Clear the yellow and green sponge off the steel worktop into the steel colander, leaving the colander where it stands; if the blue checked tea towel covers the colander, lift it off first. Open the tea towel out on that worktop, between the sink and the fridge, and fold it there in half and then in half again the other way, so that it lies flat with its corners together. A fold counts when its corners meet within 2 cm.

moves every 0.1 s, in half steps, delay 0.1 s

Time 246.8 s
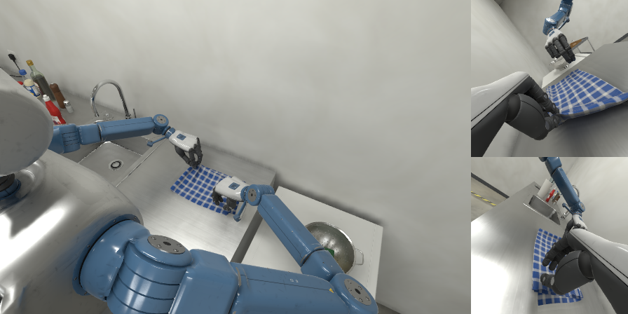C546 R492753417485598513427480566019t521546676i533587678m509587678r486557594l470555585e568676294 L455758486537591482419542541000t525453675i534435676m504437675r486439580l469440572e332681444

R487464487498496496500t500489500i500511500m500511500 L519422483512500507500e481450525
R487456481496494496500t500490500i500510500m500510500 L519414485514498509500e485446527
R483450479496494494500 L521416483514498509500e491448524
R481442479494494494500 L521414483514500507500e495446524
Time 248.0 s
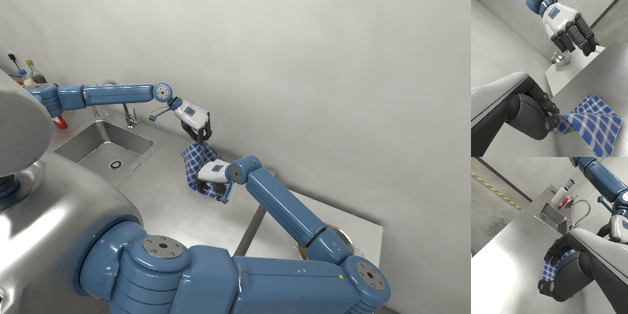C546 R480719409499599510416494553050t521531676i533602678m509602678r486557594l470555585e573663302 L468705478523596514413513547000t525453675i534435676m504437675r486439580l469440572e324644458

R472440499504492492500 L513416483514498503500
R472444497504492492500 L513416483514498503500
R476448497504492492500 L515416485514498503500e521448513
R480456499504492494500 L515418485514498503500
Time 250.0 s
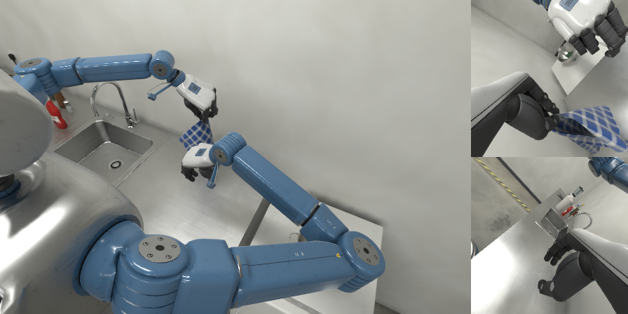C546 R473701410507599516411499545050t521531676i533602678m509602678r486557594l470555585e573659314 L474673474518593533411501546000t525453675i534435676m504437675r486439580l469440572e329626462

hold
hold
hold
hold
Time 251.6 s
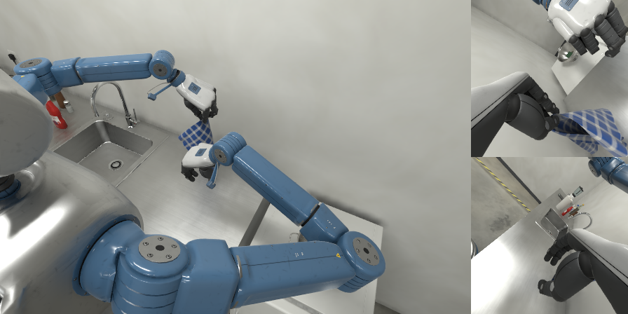C546 R473701410507599516411499545050t521531676i533602678m509602678r486557594l470555585e573659314 L474673474518593533411501546000t525453675i534435676m504437675r486439580l469440572e329626462

hold
hold
hold
hold
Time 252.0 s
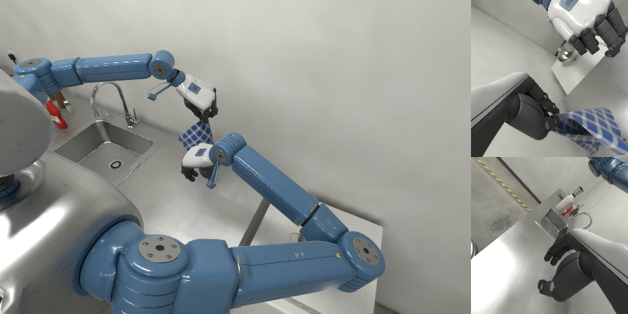C546 R473701410507599516411499545050t521531676i533602678m509602678r486557594l470555585e573659314 L474673474518593533411501546000t525453675i534435676m504437675r486439580l469440572e329626462

hold
hold
hold
hold
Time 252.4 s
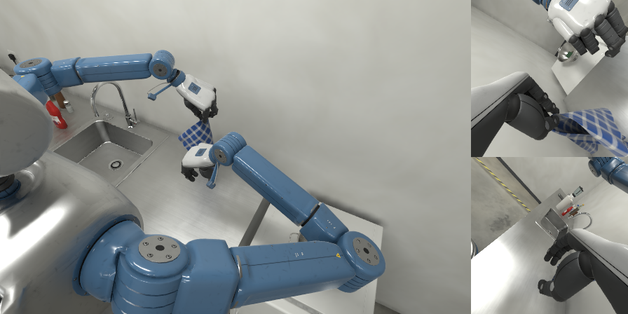C546 R473701410507599516411499545050t521531676i533602678m509602678r486557594l470555585e573659314 L474673474518593533411501546000t525453675i534435676m504437675r486439580l469440572e329626462

hold
hold
hold
hold
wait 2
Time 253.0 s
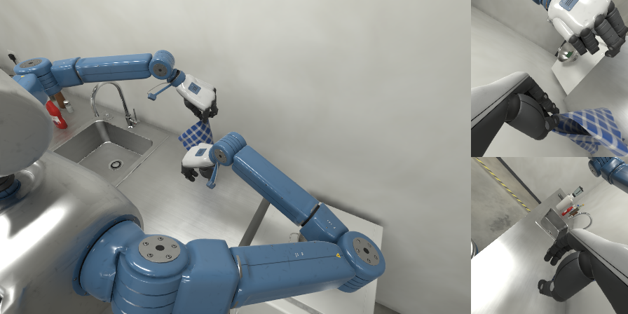C546 R473701410507599516411499545050t521531676i533602678m509602678r486557594l470555585e573659314 L474673474518593533411501546000t525453675i534435676m504437675r486439580l469440572e329626462

hold
hold
hold
hold
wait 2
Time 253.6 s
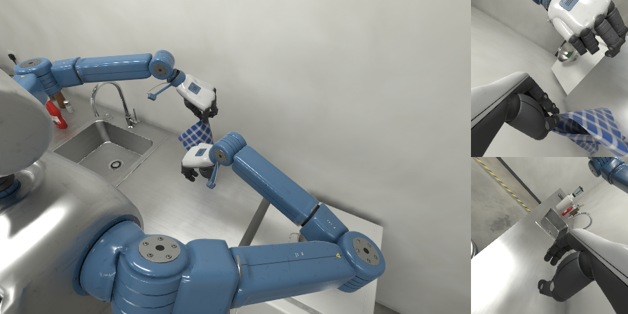C546 R473701410507599516411499545050t521531676i533602678m509602678r486557594l470555585e573659314 L474673474518593533411501546000t525453675i534435676m504437675r486439580l469440572e329626462

hold
hold
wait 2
R492496504504502498500t500499500i500501500m500501500 L500496498502494500500
R487492513508504494500t500495500i500504500m500504500 L500496498502490500500
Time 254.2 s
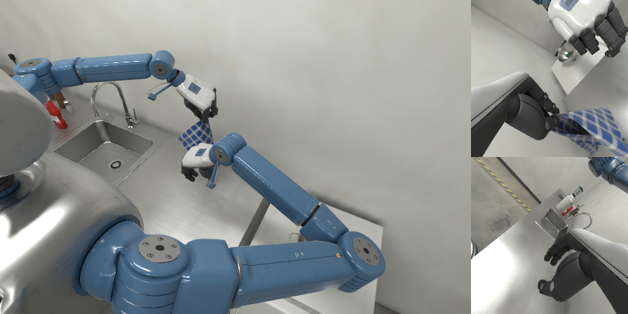C546 R472700411507598516411499546050t521531676i533602678m509602678r486557594l470555585e573659315 L474673474517593533410501544000t525453675i534435676m504437675r486439580l469440572e329625462

R479488519510508492500t500493500i500507500m500507500 L500498498500484500500
R475486525512510491500 L498498498500480500500
R471484527514510489500 L500496498500476500500e506492502
R473484527514510489500 L500496500502474500500
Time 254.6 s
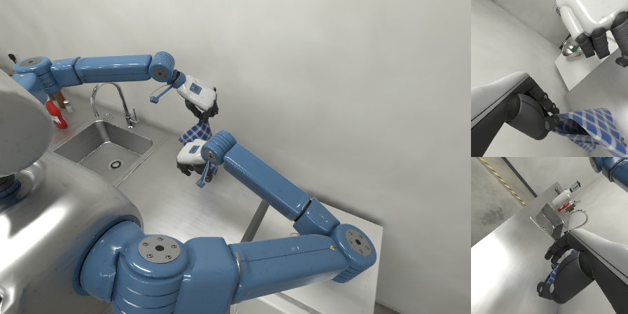C546 R468698416515596523414501552063t521525676i533609678m509609678r486557594l470555585e569661323 L474673474512593535405501531000t525453675i534435676m504437675r486439580l469440572e330624462

R473486527514510489500 L500496498502472500500
R473488525514510489500 L502498498502472500500
R473484527516510489500 L502496500502472500500
R473484527516510489500 L502496500502474500500e520496503
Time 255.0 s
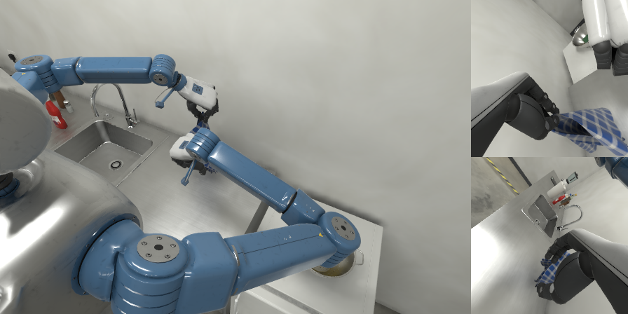C546 R464696422523593530418502558064t521524676i533609678m509609678r486557594l470555585e566663331 L474673475506593537401501513000t525453675i534435676m504437675r486439580l469440572e331623462

R473486527514510489500e473506555 L502496500502474500500
R473486527513510487500 L502496498502472500500e526498505
R473488527513510487500 L500500498500472500500
R473484527514510489500 L502494500502472500500
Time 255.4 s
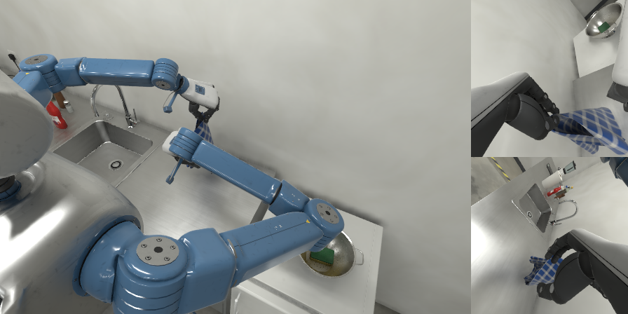C546 R459693429533587536423503564064t521524676i533609678m509609678r486557594l470555585e559665343 L474673475498593537400501493000t525453675i534435676m504437675r486439580l469440572e335623463

R475486527514510489500 L502496500502472502500
R475488525514510489500 L502498498502472502500
R473486527516508489500 L502498498500474502500
R473486527514508489500 L502498500502474500500
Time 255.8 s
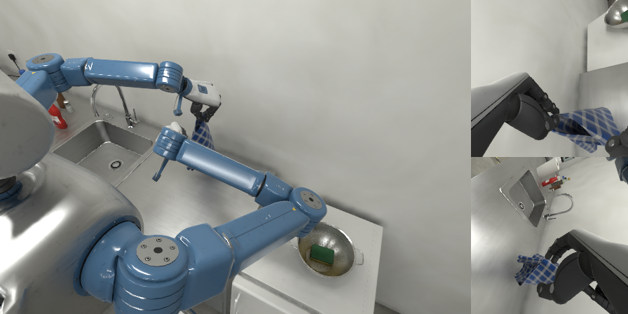C546 R454690436542581541429502570064t521524676i533609678m509609678r486557594l470555585e551667354 L474673476490593536404501472000t525453675i534435676m504437675r486439580l469440572e340622464

R475488527514510489500 L502498502502476500500
R475488525514510489500 L502498498500480502500e532494500
R479490519512508491500 L502498498500484502500
R487492513508504494500 L502498496502490502500
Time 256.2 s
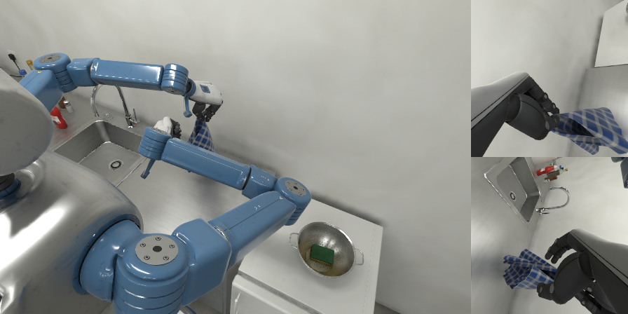C546 R450687443551573545434500575064t521524676i533609678m509609678r486557594l470555585e542667364 L474673477485593533410501456000t525453675i534435676m505437675r486439580l469440572e345622464

R494500502 L500502494502496502500
hold
R500498496
hold
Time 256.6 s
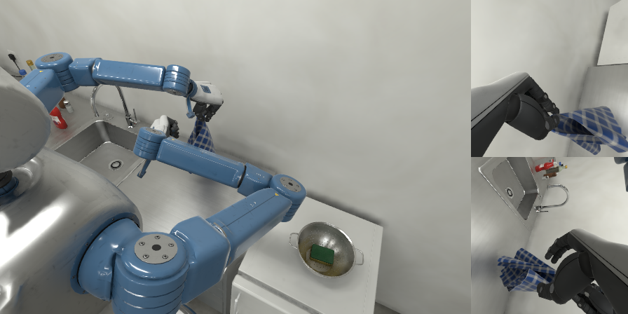C546 R448687444553571546435499576064t521524676i533609678m509609678r486557594l470555585e539667366 L474673477483593534411501454000t525453675i534435676m505437675r486439580l469440572e347621464

hold
hold
hold
hold
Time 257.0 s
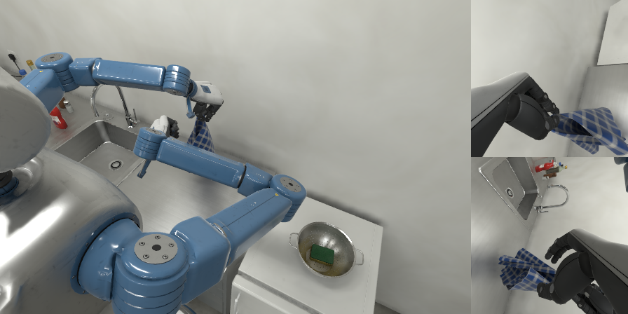C546 R448687444553571546435499576064t521524676i533609678m509609678r486557594l470555585e539667366 L474673477483593534411501454000t525453675i534435676m505437675r486439580l469440572e347621464

hold
hold
hold
hold
hold
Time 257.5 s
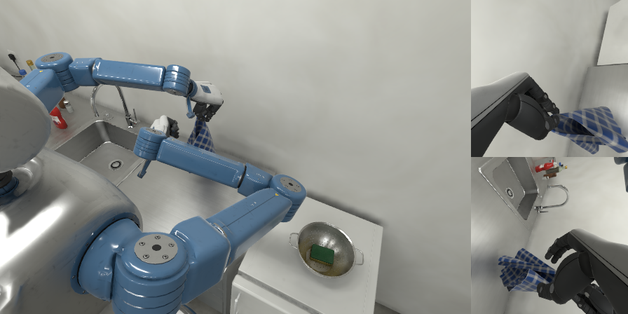C546 R448687444553571546435499576064t521524676i533609678m509609678r486557594l470555585e539667366 L474673477483593534411501454000t525453675i534435676m505437675r486439580l469440572e347621464

hold
hold
hold
hold
hold
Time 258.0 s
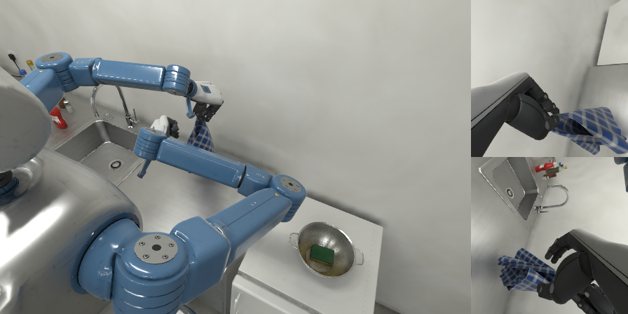C546 R448687444553571546435499576064t521524676i533609678m509609678r486557594l470555585e539667366 L474673477483593534411501454000t525453675i534435676m505437675r486439580l469440572e347621464

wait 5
R508506504506496500500i500499500m500499500
R517516511512492501500
R525526517516488503500 L502498496500498500500
R531528521520486503500
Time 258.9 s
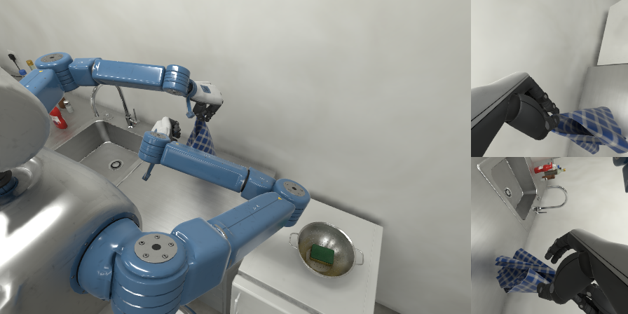C546 R450689447551569552432495573063t521524676i533608678m509609678r486557594l470555585e542668363 L473673477483593534411501454000t525453675i534435676m505437675r486439580l469440572e347621464

R531528519520486503500
R527526515516486503500
R521524513510492502500
R519522515 L498496498
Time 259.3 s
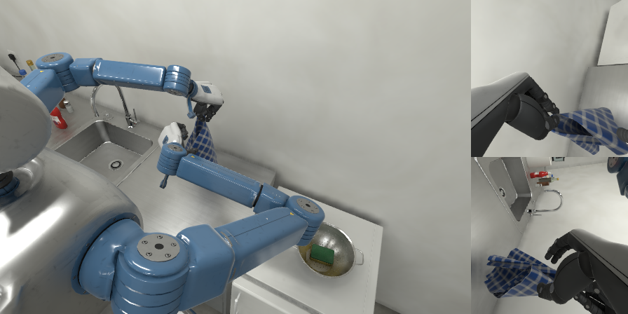C546 R456695452545563564426486566063t521524676i533608678m509608678r486557594l470555585e550671350 L474673477483593533412501453000t525453675i534435676m505437675r486439580l469440572e348621464

R515520515
R515518513e512494489
R517518511
R517518511
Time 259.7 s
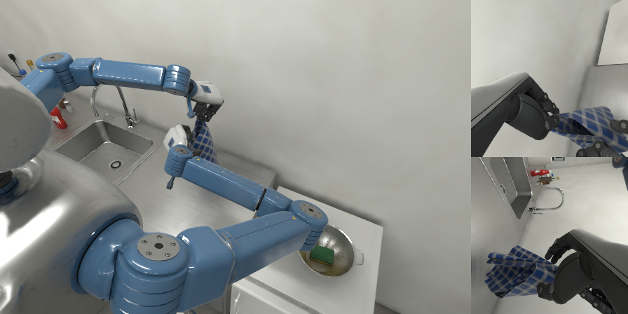C546 R459699455544562565426485565063t521524676i533608678m509608678r486557594l470555585e552672347 L474673477483593533412501453000t525453675i534435676m505437675r486439580l469440572e348621464

R514518509
R512516509
R508508504
hold
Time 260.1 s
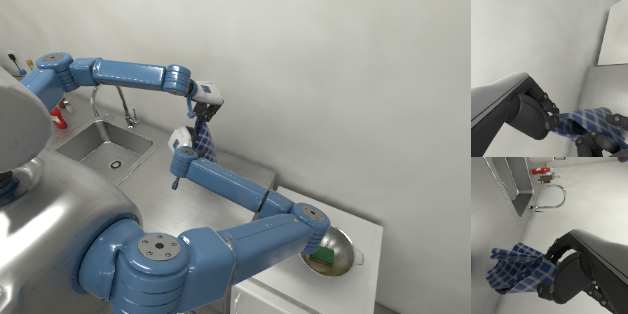C546 R462704458544562565426485565063t521524676i533608678m509608678r486557594l470555585e553673344 L474673477483593533412501453000t525453675i534435676m505437675r486439580l469440572e348621464

hold
hold
R498498498t500503500i500497500m500497500
Rt500505500i500495500m500495500
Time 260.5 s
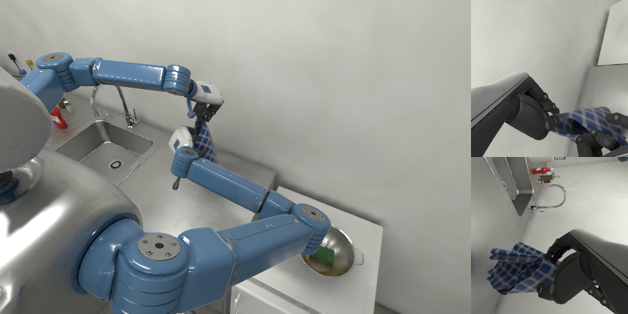C546 R462704458544562565426485565063t521524676i533608678m509608678r486557594l470555585e553673344 L474673477483593533412501453000t525453675i534435676m505437675r486439580l469440572e348621464

hold
Rt500504500i500495500m500495500
Rt500503500i500495500m500496500
Rt500503500i500495500m500496500
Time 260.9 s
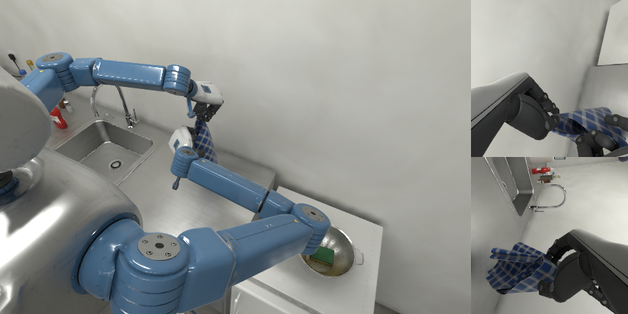C546 R462704458544562565426485565052t521529676i533602678m509602678r486557594l470555585e553673344 L474673477483593533412501453000t525453675i534435676m505437675r486439580l469440572e348621464

Rt500503500i500495500m500496500
Rt500503500i500495500m500496500
Rt500503500i500495500m500496500
Rt500503500i500495500m500496500
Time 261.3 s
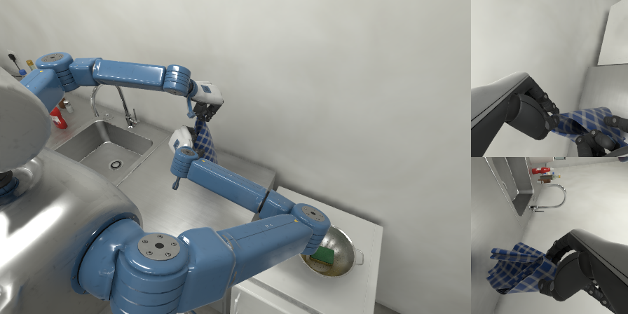C546 R462704458544562565426485565042t522533676i533595678m509597678r486557594l470555585e553673344 L474673477483593533412501453000t525453675i534435676m505437675r486439580l469440572e348621464

Rt500504500i500495500m500496500
Ri500495500m500496500
Rt500504500i500495500m500496500
Rt500504500i500495500m500496500
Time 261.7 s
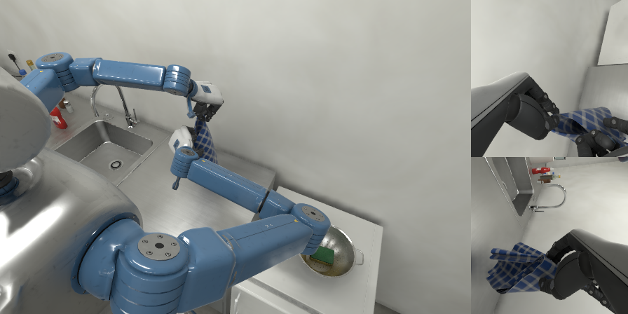C546 R462704458544562565426485565033t522536676i533589678m509592678r486557594l470555585e553673344 L474673477483593533412501453000t525453675i534435676m505437675r486439580l469440572e348621464

Rt500504500i500495500m500496500
Rt500504500i500495500m500496500
Rt499504500i500495500m500496500
Rt499504500i500495500m500496500
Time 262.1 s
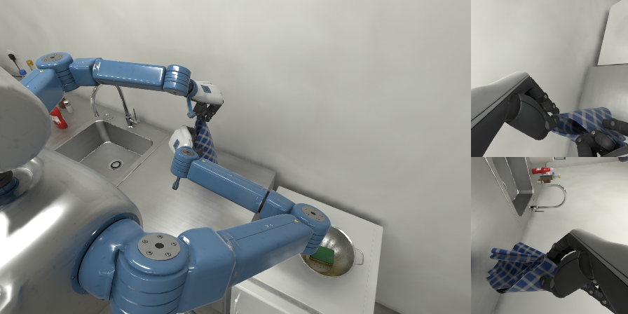C546 R462704458544562565426485565021t522542676i533582678m509587678r486557594l470555585e553673344 L474673477483593533412501453000t525453675i534435676m505437675r486439580l469440572e348621464

Rt500504500i500495500m500495500
Rt500504500i500495500m500495500
Rt500504500i500494500m500495500
Rt500504500i500494500m500495500
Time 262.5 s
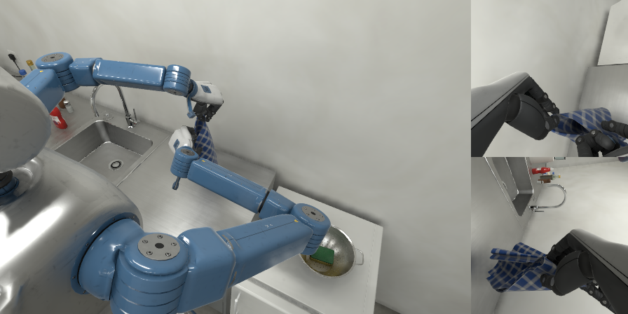C546 R462704458544562565426485565011t521547676i534576678m509581678r486557594l470555585e553673344 L474673477483593533412501453000t525453675i534435676m505437675r486439580l469440572e348621464

Rt500504500i500494499m500495500
Rt500505500i500495499m500495500
Rt500505500m500495500
Rt500505500m500495500
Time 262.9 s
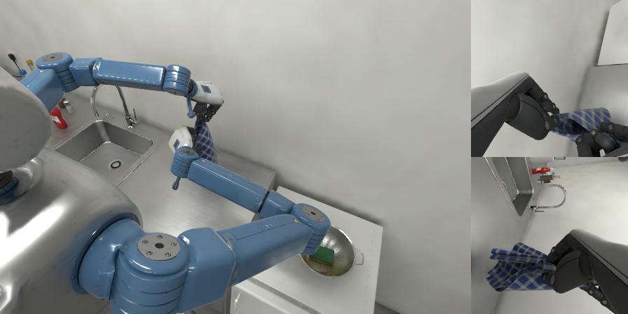C546 R462704458544562565426485565002t521550677i534571678m509575678r486557594l470555585e553673344 L474673477483593533412501453000t525453675i534435676m505437675r486439580l469440572e348621464

Rt500507500m500494500
Rt500508498i499496499m500496498r500500499
Rt502522493i497489497m499490495r500500496l500501497
Rt503534487i495483494m498484491l501500496
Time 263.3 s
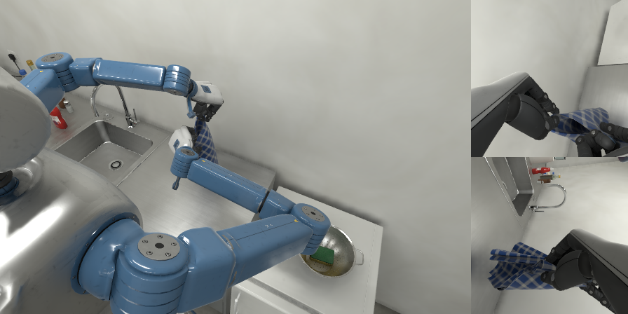C546 R462704458544562565426485565001t521551678i535572679m509573679r486557594l470555585e553673344 L474673477483593533412501453000t525453675i534435676m505438675r486439580l469440572e348621464

Rt504538484i494482492m498482490r500500496l501501496
Rr500500496l501501496
Rr500500496
Rr499500496l501501497
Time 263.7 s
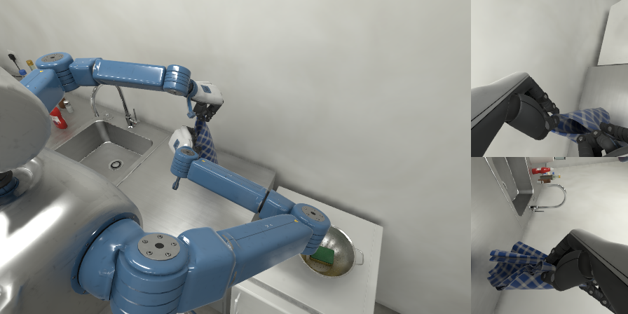C546 R462704458544562565426485565000t522552677i534571678m510573678r486557588l470557579e553673344 L474673477483593533412501453000t525453675i534435676m505438675r486439580l469440572e348621464

Rr499501496l500501497
Rr500501496l500501497
Rr500501496l500501497
Rr500501497l500501497
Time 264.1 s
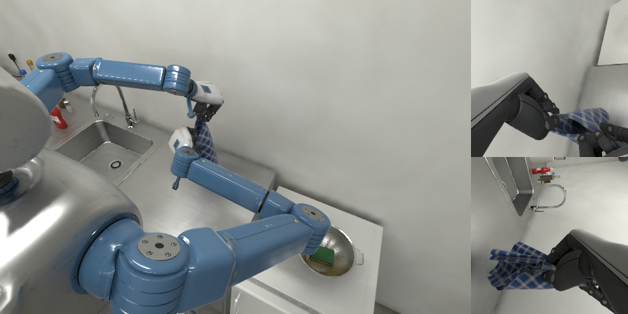C546 R462704458544562565426485565000t522552677i534571678m510573679r486558583l470558575e553673344 L474673477483593533412501453000t525453675i534435676m505438675r486439580l469440572e348621464

Rr499501497
Rr499502498l500501498
hold
Rr500502499
R500496496500498500500r500502499 L500498496500502500500
R498492494496498502500 L500498496498506500500
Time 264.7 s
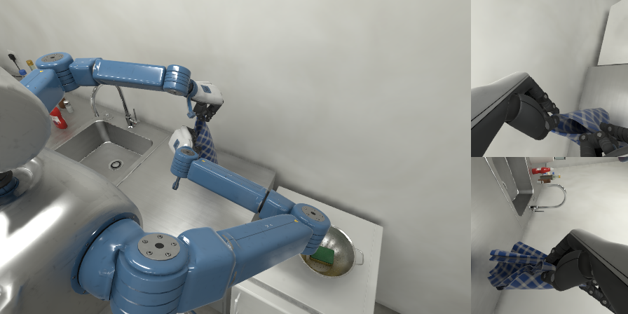C546 R462704458544562565426485565000t522552677i534571678m510573679r486560580l469560572e553673344 L474673477483593533412501453000t525453675i534435676m505438675r486439580l469440572e348621464

R496490492492496504500 L498496496496510500500
R493488488490496504500 L498496498494512500500
R495486486488496505500 L500498498494516500500
R497484484488494505500 L504500494492518498500
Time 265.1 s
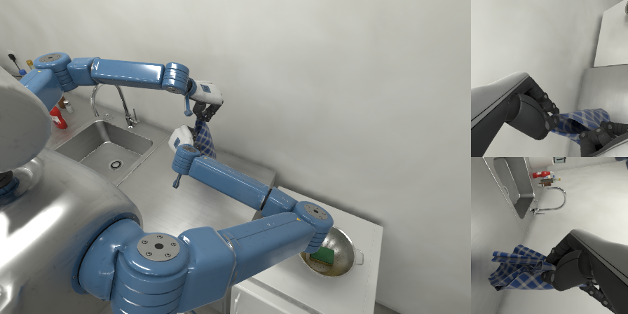C546 R462702457541566563425486564000t522552677i534571678m510573679r486561579l469560572e555670345 L474673477485593532409499459000t525453675i534435676m505438675r486439580l469440572e345621464

R503482480486494507500 L508500492492518498500
R511482475484494509500 L515502487490518498500
R521482473482494509500 L525504485490520498500
R527484469482492507500 L531506481490522500500
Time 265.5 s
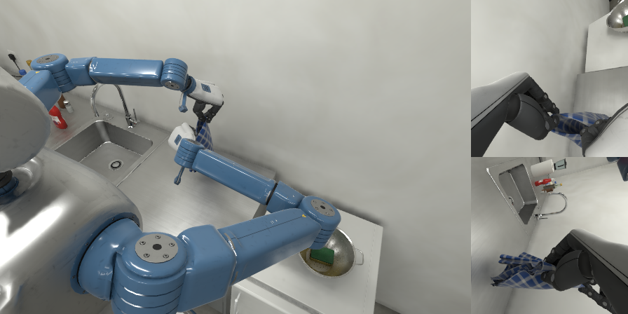C546 R462700453536574558422489562000t522552677i534571678m510573679r486561579l469560572e559663344 L476674475489595528404498472000t525453675i534435676m505438675r486439580l469440572e344623464

R530484467482492507500 L535508478490524500500
R534484464480492509500 L541508476490524498500e530510501
R538482462478492509500 L543510474490524498500e534510500
R540480462480492509500e536440460 L543512474490524498500
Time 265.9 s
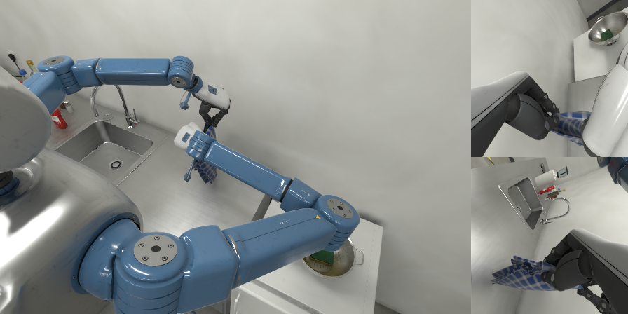C546 R469697445527583548419493558000t522552677i534571678m510573678r486561579l469560572e568651336 L485676471494597522400496491000t525453675i534435676m505438675r486439580l469440572e350624464

R542482462480494509500 L547514472488526499500
R546482464478494509500 L549512472488526499500
R546484466478492509500 L549512472490524498500
R549484468480492509500 L547510474490522496500
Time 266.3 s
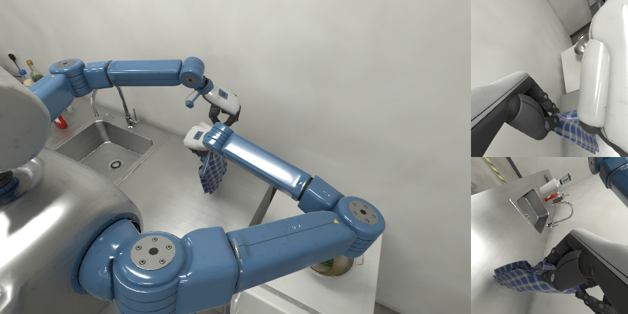C546 R476694437521590538417496555000t522552677i534571678m510573678r486561579l469560572e573642328 L495679465497599515400495509000t525453675i534435676m505438675r486439580l469440572e358627464

R547486468480494509500 L545512474490522498500
R543486472480494507500 L541512476490522498500
R539484474482494507500 L539510476492522498500
R535486478482494507500 L535510480492520498500
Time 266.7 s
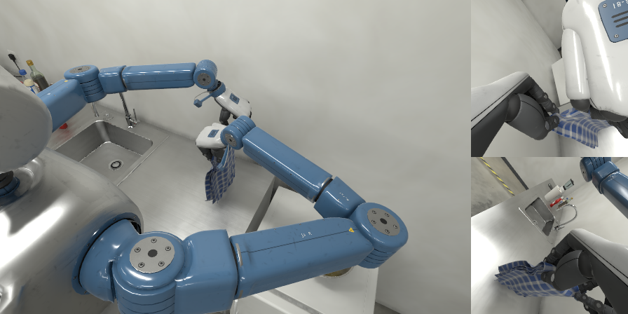C546 R486692430513595527414497551000t522552677i534571678m510573679r486561579l469560572e577635319 L505682460499600508403497526000t525453675i534435676m505438675r486439580l469440572e368632462

R531488481484494507500 L529508483492518498500
R525488485486496505500 L523504487494516498500e546510490
R517488487488496505500e502488500 L517504487494514498500
R510488492490496502500e498490510 L512502491496512498500
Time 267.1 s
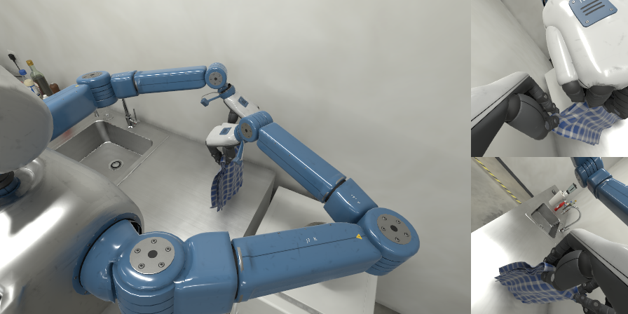C546 R494689425506599516412498547000t522552677i534571678m510573679r486561579l469560572e579632315 L513685455500600502409499541000t524453675i534435676m505438675r486439580l469440572e379635460

R504488494492496502500 L504500496496508498500
L498500498
R496498496498500500500
R496498496
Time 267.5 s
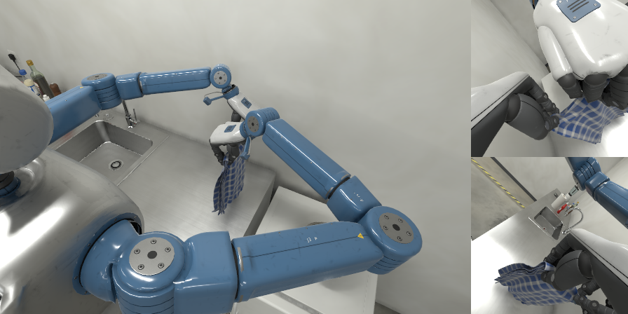C546 R495688425504599512411498545000t522552677i534571678m510573679r486561579l469560572e579632315 L515685454501600499411501545000t524453675i534435676m505438675r486439580l469440572e381636459

hold
hold
hold
hold
